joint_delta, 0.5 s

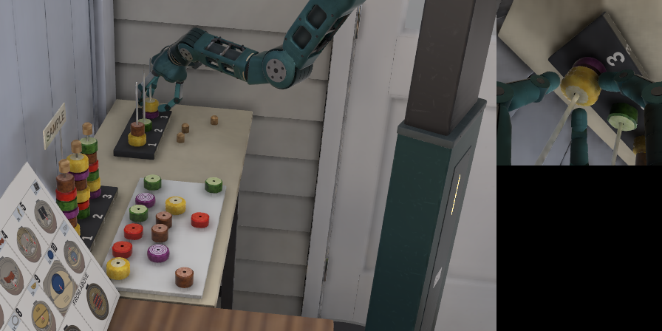R joints 6 22 70 -27 -40 -120, 650 -68 66, 43 12 -89, -66 72 -22, 45, tips 0 -31 152, 27 16 152, -26 15 153. Torso joints 727. Base. Camera -451 1400 894, 42 -77 -48, -86 -51 6

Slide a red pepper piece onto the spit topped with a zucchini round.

R503550639596285322510t500495500i503502500m494504499 B500500500
